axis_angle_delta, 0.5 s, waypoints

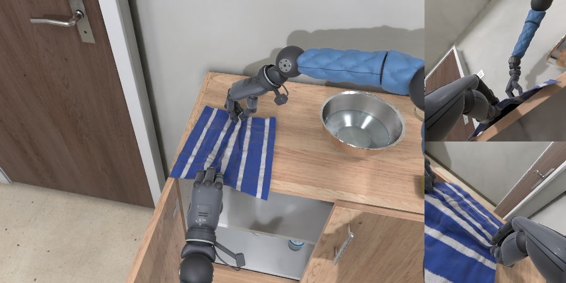R 645 -526 820, 1 0 -100, 96 26 1, 0, tips 17 45 120, 24 57 124, 6 57 123, -13 54 121. L 598 -319 822, 39 -85 -35, -15 32 -94, 0, tips 12 -42 124, 24 -49 124, 6 -53 128, -13 -47 121. Camera 339 95 1513, 36 -55 -75, -85 -52 -2

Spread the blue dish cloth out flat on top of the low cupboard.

right position: 3.5 1.2 7.0; rotation: 0.23 -0.94 0.26 4.8; thumb: 0.4 2.3 -1.2; index: -0.1 -1.7 -0.7; middle: 0.0 -0.7 -0.3; ring: 0.0 0.0 0.0
left position: 2.5 0.8 8.6; rotation: 0.66 0.36 0.66 6.1; thumb: 1.0 -3.5 -1.8; index: -0.2 2.0 -1.0; middle: 0.0 1.7 -0.9; ring: 0.0 0.0 0.0
